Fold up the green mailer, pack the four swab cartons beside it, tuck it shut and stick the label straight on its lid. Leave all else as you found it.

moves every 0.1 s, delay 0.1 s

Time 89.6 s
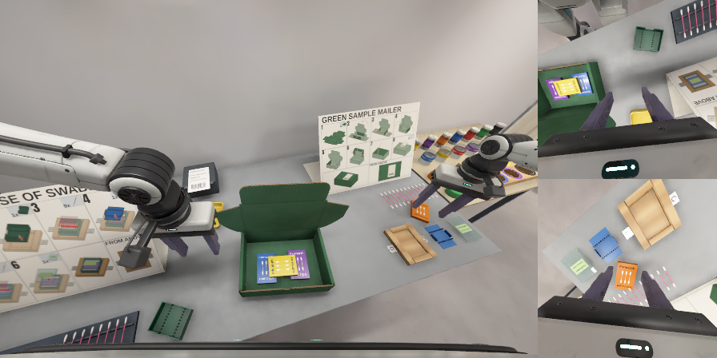C548 R635633334500600501412500548065e629538264 L459613292500600500400500494067e391516282 E500548

hold
R500509502499502500497
R500516504499504500500
R500519504
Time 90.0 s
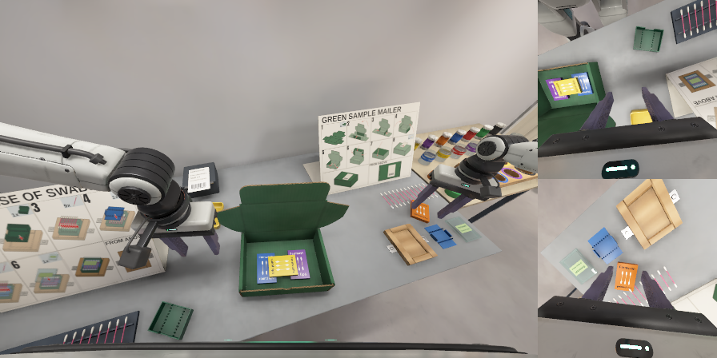C548 R636637335500600499414501550065e628540267 L459613292500600500400500494067e391516282 E500548

R500519502500501501500
R500515500500501500500
R500511500
R500506500
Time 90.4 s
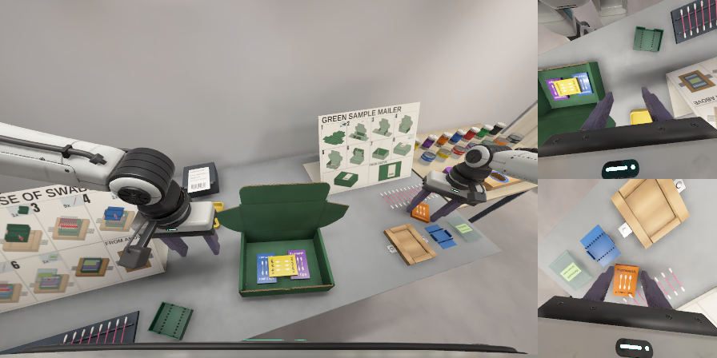C548 R635643335500600499414500552062e626543269 L459613292500600500400500494067e391516282 E500548

hold
hold
R500500500500500500497
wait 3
R500500500500500500497
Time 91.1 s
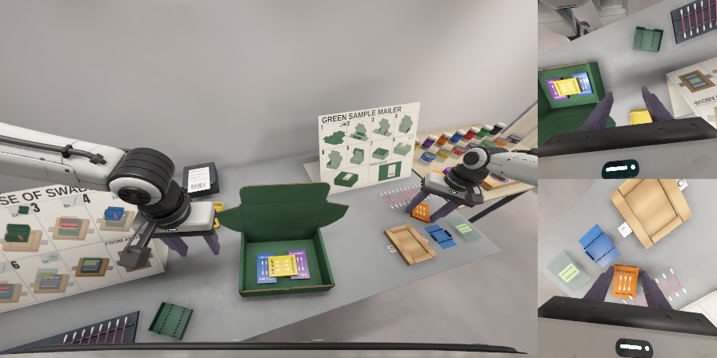C548 R635644335500600499414500552059e626544269 L459614292500600500400500494067e391516282 E500548

hold
R500500500500500500497
hold
R500500500500500500497
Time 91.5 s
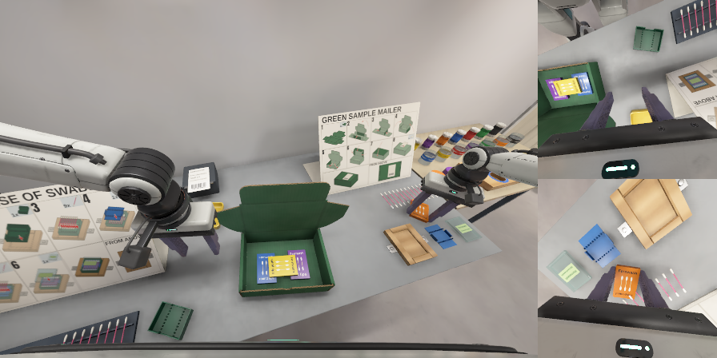C548 R635644335500600499414500552053e626544269 L459614292500600500400500494067e391516282 E500548

hold
R500500500500500500497
R500500500500500500497
R500500500500500500497
R500500500500500500497
R500500500500500500497
R500500500500500500497
R500500500500500500497
R500500500500501500500
R500499499500507500497e500495501
R500499499500513500500
R500499500500519500500
